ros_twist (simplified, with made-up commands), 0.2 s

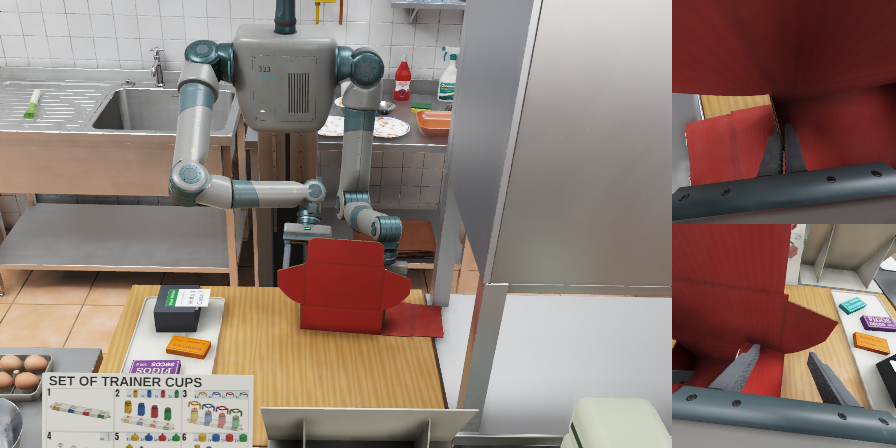R 578 68 134, 73 -7 -68, -9 -100 1, 84. L 572 285 18, 30 -3 -95, -11 -99 0, 5. Base. Camera 2089 94 1264, -85 3 -53, 2 100 3

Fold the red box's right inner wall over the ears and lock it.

right_twist: {linear: {x: 0.000, y: 0.029, z: -0.111}, angular: {x: -0.03, y: -0.08, z: -0.01}}
right_gripper: {position: 0.091}
left_twist: {linear: {x: 0.000, y: 0.000, z: 0.000}, angular: {x: 0.00, y: 0.00, z: 0.00}}
left_gripper: {position: 0.005}
cmd_vel: {linear: {x: 0.000, y: -0.001}, angular: {z: 0.00}}
